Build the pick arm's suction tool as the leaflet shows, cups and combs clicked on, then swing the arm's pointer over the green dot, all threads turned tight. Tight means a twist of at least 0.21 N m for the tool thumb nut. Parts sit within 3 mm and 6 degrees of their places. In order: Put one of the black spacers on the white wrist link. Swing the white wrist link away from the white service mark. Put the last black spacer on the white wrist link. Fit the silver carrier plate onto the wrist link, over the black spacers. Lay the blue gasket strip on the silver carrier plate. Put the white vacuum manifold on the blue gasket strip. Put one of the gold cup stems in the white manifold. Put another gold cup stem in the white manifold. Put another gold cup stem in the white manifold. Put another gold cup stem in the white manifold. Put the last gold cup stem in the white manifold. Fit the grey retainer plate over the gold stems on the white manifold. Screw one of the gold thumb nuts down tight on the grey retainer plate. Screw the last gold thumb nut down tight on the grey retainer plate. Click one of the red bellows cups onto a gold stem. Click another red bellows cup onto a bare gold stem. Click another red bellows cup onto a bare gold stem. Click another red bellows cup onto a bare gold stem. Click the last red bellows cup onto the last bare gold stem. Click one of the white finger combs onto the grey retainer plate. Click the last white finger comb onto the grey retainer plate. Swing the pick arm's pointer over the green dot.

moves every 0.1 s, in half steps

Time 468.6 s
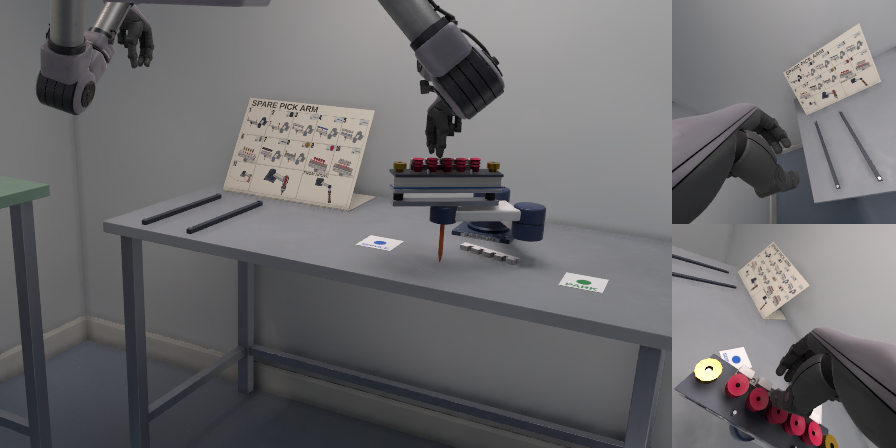C516 R558574665500600502484498599021t515528624i522564625m505563625r489540566l473537560e555529560 L386538712500600500481500402033t515477624i523429625m505429625r489460566l473463559e370544630

R500456500t500495500i501506500m500506500
R500462500t500493500i501509500m500509500
R500478500t500493500i501508500m500508500
R500490500
Rt500498500
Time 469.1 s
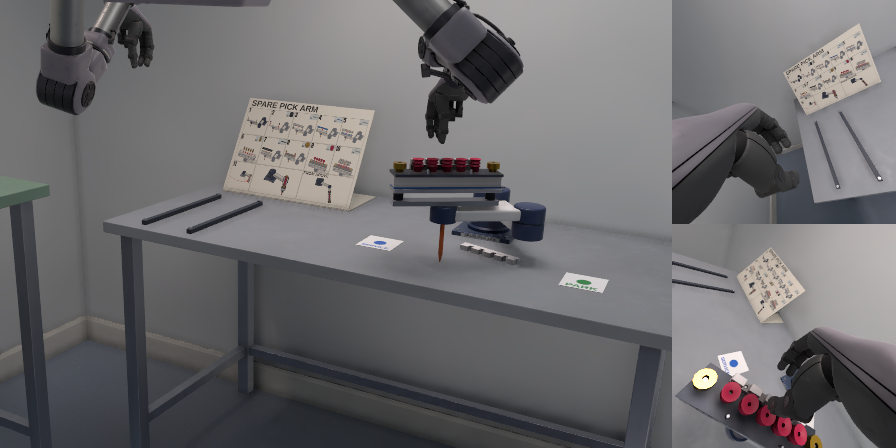C516 R559567665500600502484498599040t515519624i523574625m505574625r489540566l473537560e561522559 L386538712500600500481500402033t515477624i523429625m505429625r489460566l473463559e370544630

hold
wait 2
B503499502
B512495509
B525490519
B538485528
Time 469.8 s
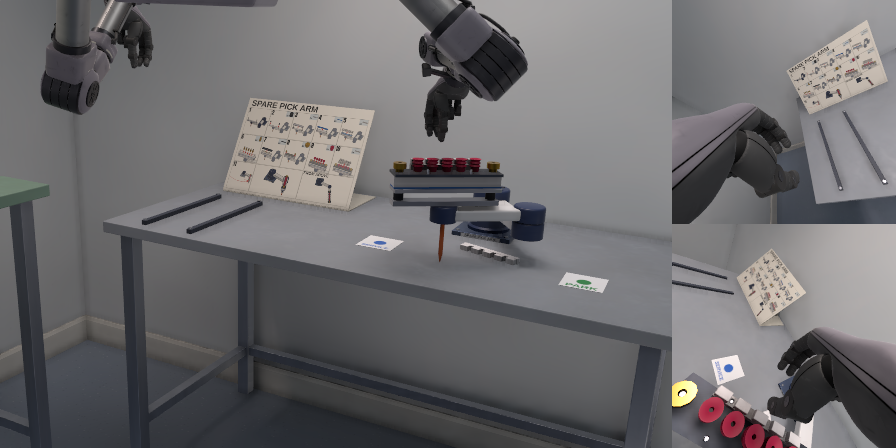C516 R559568673500600502481498598040t515519624i523574625m505574625r489540566l473537560e565522567 L385538715500600500484500401033t515477624i523429625m505429625r489460566l473463559e372544633

B548481535
B554479540
B555479541
B555479541
B549481537
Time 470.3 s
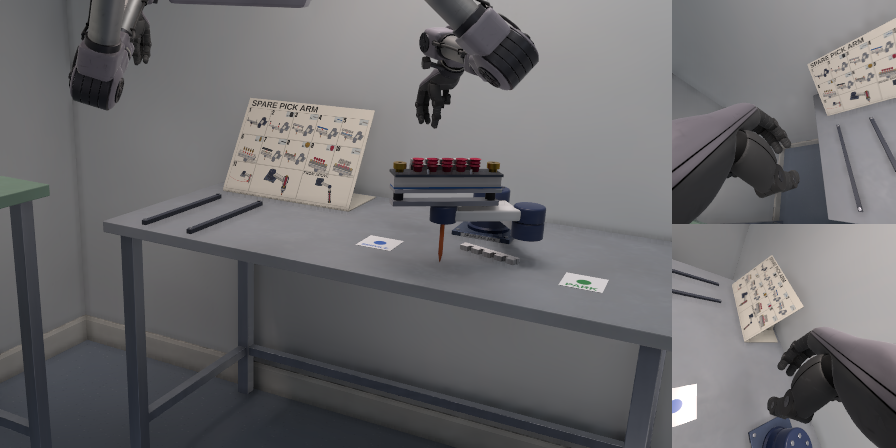C516 R559567716500600502467498594040t515519624i523574625m505574625r489540566l473537560e580522612 L381538732500600500498500400033t515477624i523429625m505429625r489460566l473463559e379544649

B542484532
B530488523
B518493513
hold
hold
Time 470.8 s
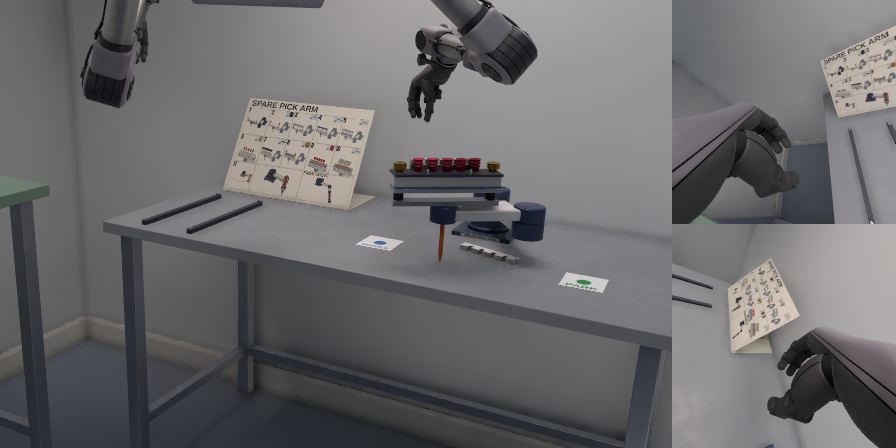C516 R557567738499600502460498592040t515519624i523574625m505574625r489540566l473537560e585522636 L378538740500600500506500400033t515477624i523429625m505429625r489460566l473463559e383544657

hold
hold
hold
hold
R504506493500494500500
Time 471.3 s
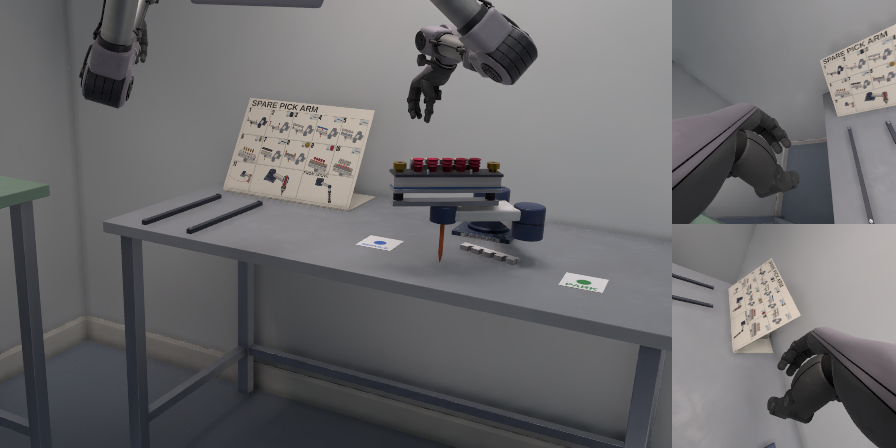C516 R557567737499600502460498591040t515519624i523574625m505574625r489540566l473537560e585522635 L378538740500600500505500400033t515477624i523429625m505429625r489460566l473463559e383544657

R508512486500486500500
R514524476500474500500
R519534467500464500500
R524542459500454500500
R528548452498448499500
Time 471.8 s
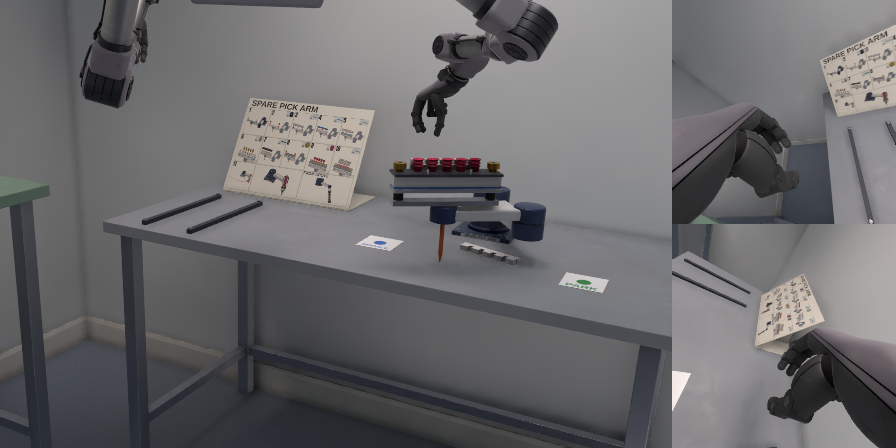C516 R562576729500600502433499574040t515519624i523574625m505574625r489540566l473537560e594511633 L378538740500600500505500400033t515477624i523429625m505429625r489460566l473463559e383544657

R529552450497446501500
R528554447497444501500
R528552447500442500500
R528552447500442500500
R529552450497444501500
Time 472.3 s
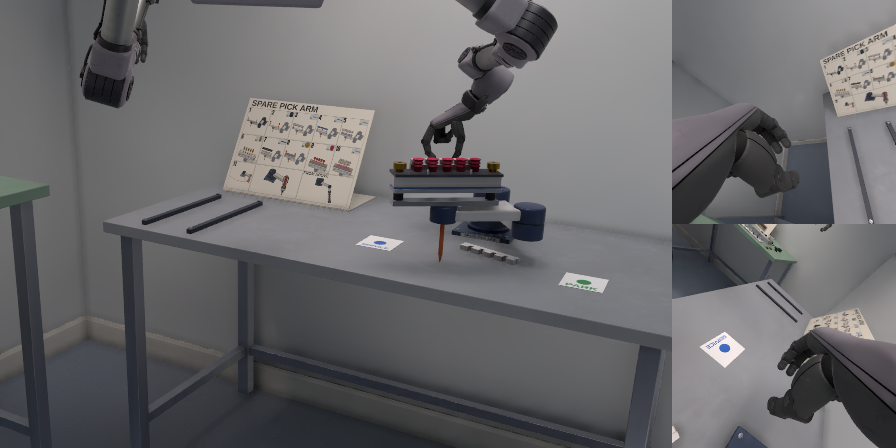C516 R570590714499600501405499530040t515519624i523574625m505574625r489540566l473537560e594511635 L378538740500600500505500400033t515477624i523429625m505429625r489460566l473463559e383544657

R526552451497446501500
R527554449498444499500
R528556447499444497500
R527556449498446499500
R526556451498446499500
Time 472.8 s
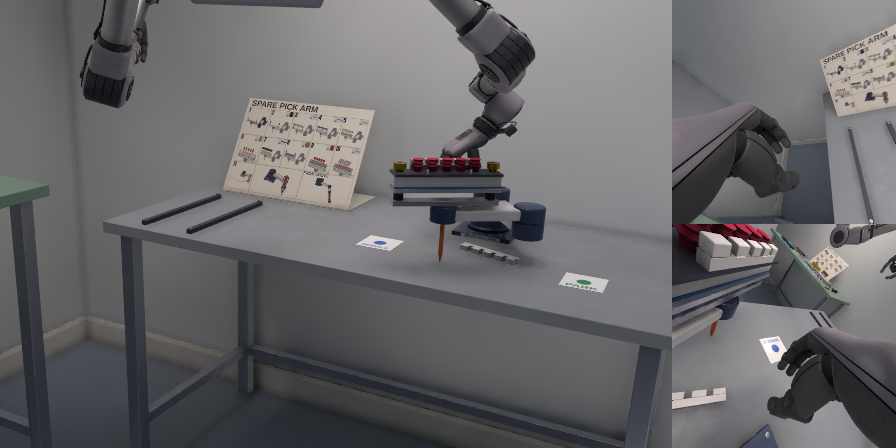C516 R578605701499600501402499479040t515519624i523574625m505574625r489540566l473537560e585523638 L378538740500600500505500400033t515477624i523429625m505429625r489460566l473463559e383544657

R526558451499444497500
R526558451498446496500
R527562449498446496500
R524560454499448497500
R518552464499460497500
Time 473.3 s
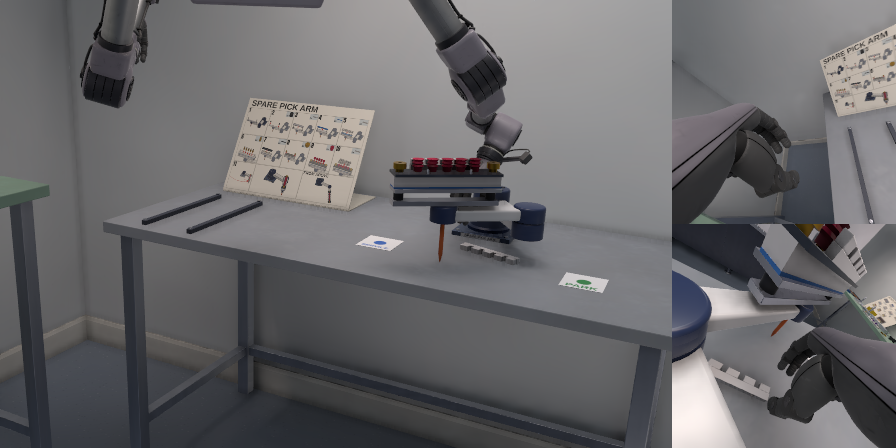C516 R585621688499600501423500436040t515519624i523574625m505574625r489540566l473537560e573533643 L378538740500600500505500400033t515477624i523429625m505429625r489460566l473463559e383544657

R511540477498474496500
R506522490497486498500
R501510498
hold
hold
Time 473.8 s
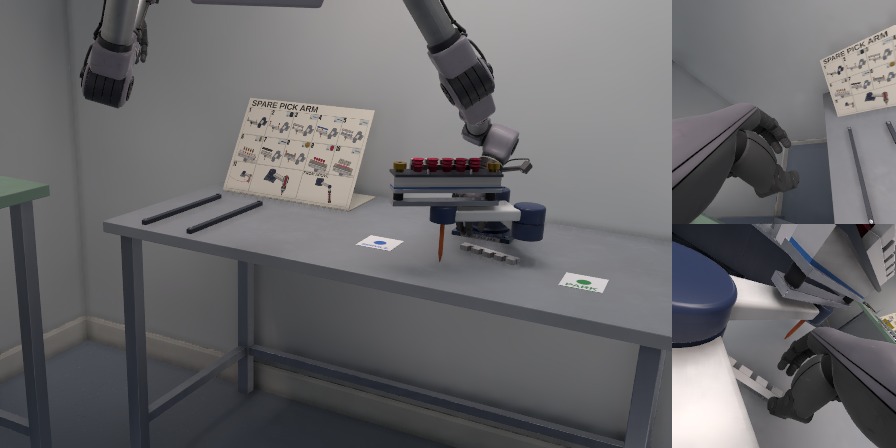C516 R587626686499600500429499429040t515519624i523574625m505574625r489540566l473537560e569537647 L378538740500600500505500400033t515477624i523429625m505429625r489460566l473463559e383544657

R500500500501500498500
hold
hold
R501512498
R501524498
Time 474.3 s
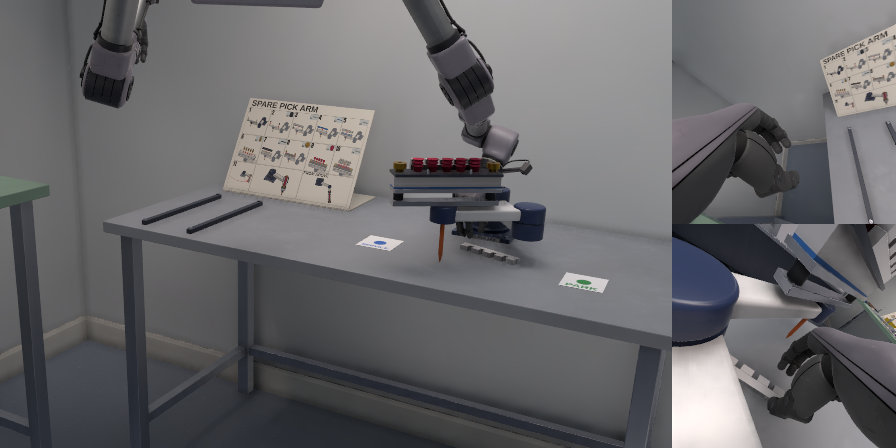C516 R587627685500600500429500429040t515519624i523574625m505574625r489540566l473537560e568537647 L378538740500600500505500400033t515477624i523429625m505429625r489460566l473463559e383544657

R500534500
R501538503
R502530501
R500520500
R500512500
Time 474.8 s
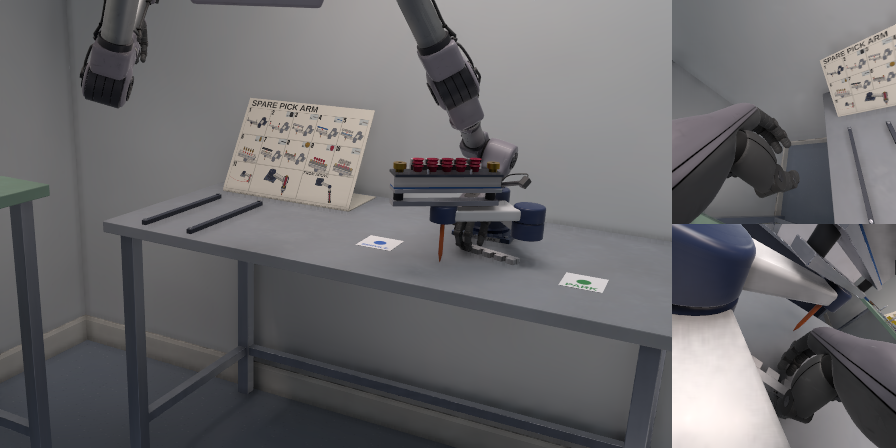C516 R587635686500600500429500429040t515519624i523574625m505574625r489540566l473537560e563539656 L378538740500600500505500400033t515477624i523429625m505429625r489460566l473463559e383544657

R500506500
hold
hold
Rt500504500i500498500m500497500
Rt500507500i499494500m500493500
Rt500510500i499491500m500490500
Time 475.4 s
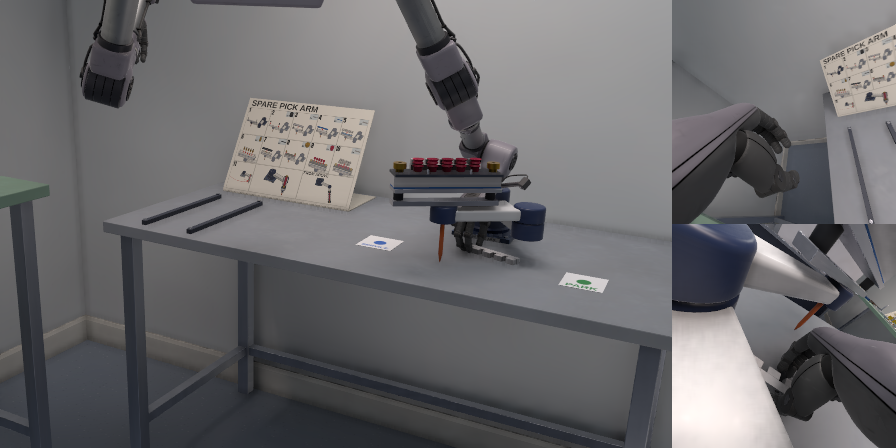C516 R587635686500600500429500429031t515524624i523570625m505569625r489540566l473537560e562539657 L378538740500600500505500400033t515477624i523429625m505429625r489460566l473463559e383544657

Rt500511500i499489500m500489500
Rt500507500m500496500
Rt501506498i500498499m500498498r500500499l500500499
Rt502517494i500495497m500493496r500500497l500500497
Rt503527489i499489495m500488494
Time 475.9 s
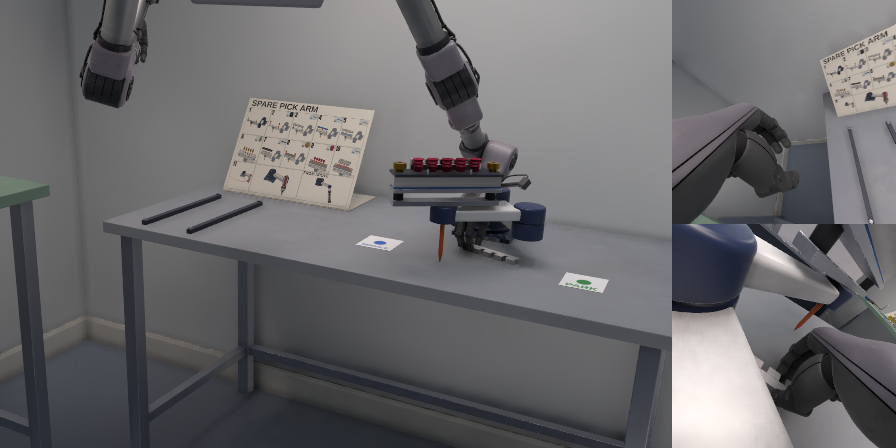C516 R587635686500600500429500429020t515530624i522565625m505565625r489540565l473538558e562539657 L378538740500600500505500400033t515477624i523429625m505429625r489460566l473463559e383544657

Rt503525490i499488496r500500497l500500497
Ri499487496m500486495r500500497l500500498
Rl500500498
Rr500500497l500500498
hold
R497498505r500501497l500501498
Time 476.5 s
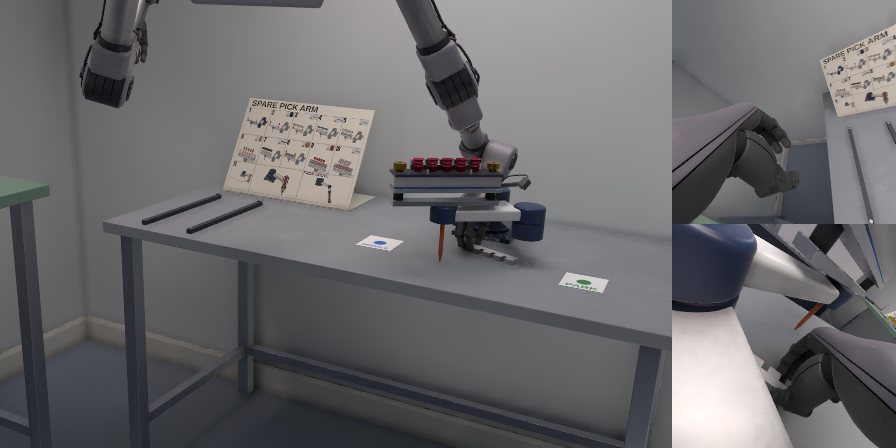C516 R587635686500600500429500429019t515531623i522565624m505564625r489540559l473538554e562539657 L378538740500600500505500400033t515477624i523429625m505429625r489460566l473463559e383544657

R489496515 L502496501
R478490534 L506494501503504499500
R467486553i499487496r500501499l500501498 L515492502506510497500
R459480566 L530496504513522494500
R448474581497502501500 L553504505523536488500
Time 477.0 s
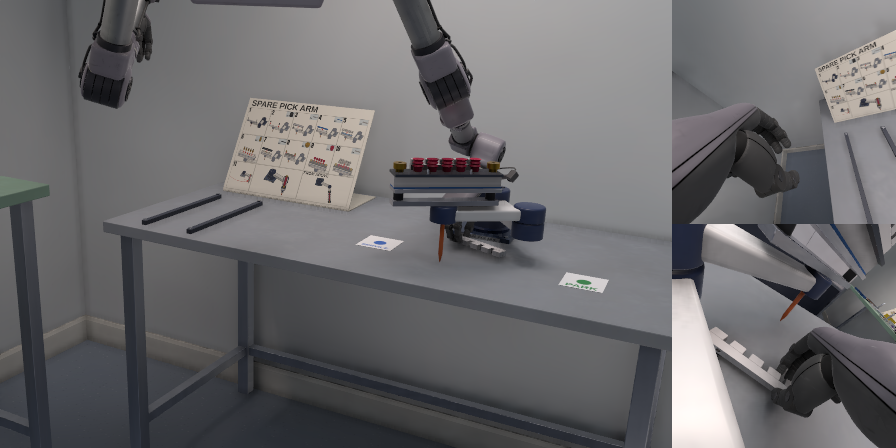C516 R580632696500600500429500429019t515531623i522565625m505564625r488542557l472539551e559539662 L381536741502600505497505400033t515477624i523429625m505429625r489460566l473463559e382545655

R441470586497504501500t502524491r500501499l500501499 L566510506528546484500
R435470585497504501500 L569514508530548480500
R433468579496506500500 L567518509527548477500
R432464576496510500500 L567522509525548473500
R430462573495512501500 L568524510522548471500
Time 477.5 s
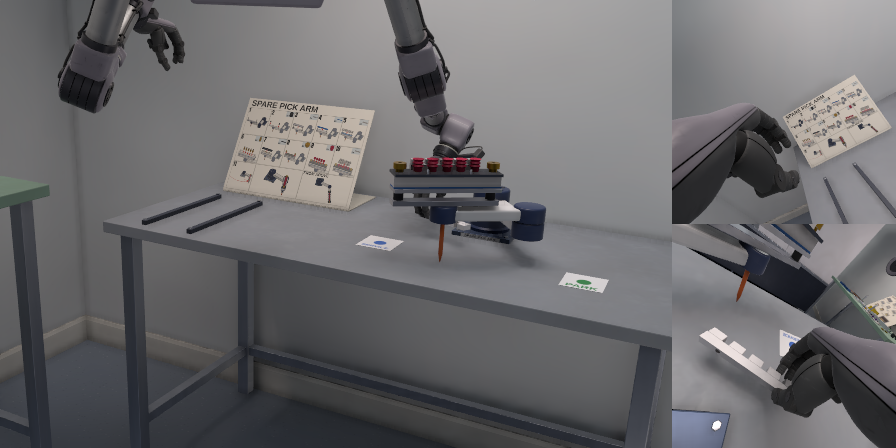C516 R562624718500600497425498434019t515531624i522565625m505564625r488543556l472540550e548538677 L400540744526594524459533415033t515477624i523429625m505429625r489460566l473463559e375545643

R426460571492512502500 L570526511520548470500m500501500
R426458568492514502500 L568526514516548468500
R424458562491516504500 L566526513515548467500
R422456559491518504500 L569528512511548465500
R421454556491520504500 L570528515508548466500
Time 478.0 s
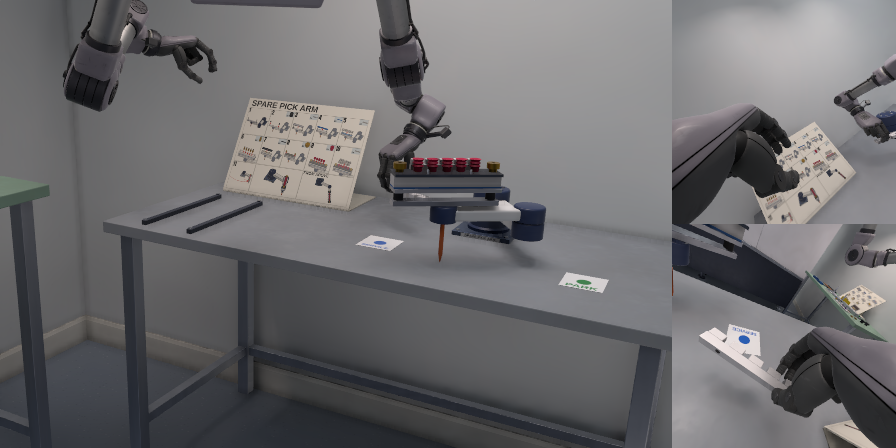C516 R541613735496599489417491445019t515531624i522565625m505564625r488543556l472540550e538532690 L420547747560578517440558445033t515477624i523429625m505429625r489460566l473463559e378545649

R421454551490522506500 L572530516506548466500
R424454546487522506500 L572528516503546467500
R424454544487522506500 L574530516499546467500
R425454542489522507500 L576532517496544467500
R426456536491522508500 L570528511496538472500
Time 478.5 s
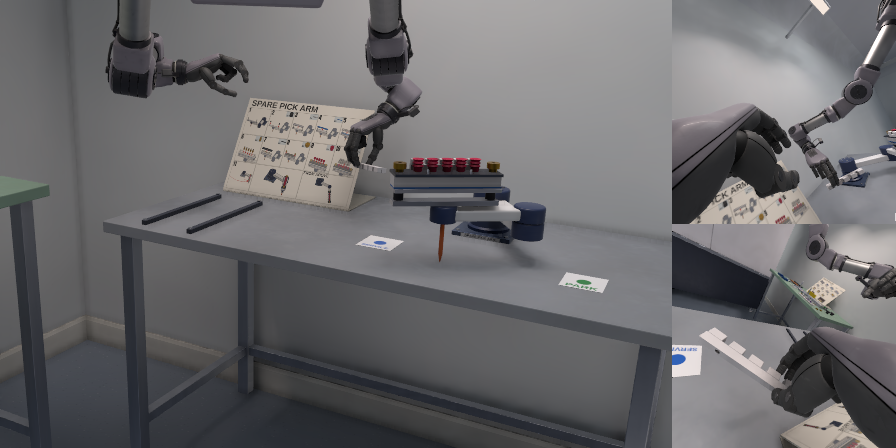C516 R519600748488597480408482465019t515531624i522564625m505564625r488543556l472540550e530527698 L441555751583554487444578472033t515477624i523429625m505430625r489460566l473463559e394540674

R425456533491524508500 L561524506496532479500
R421454533488526509500 L545520503495522488500
R424452532489526510500 L523510500498510496500
R424452527488526512500 L508506498
R425456521488528512500 L501504498500500500500
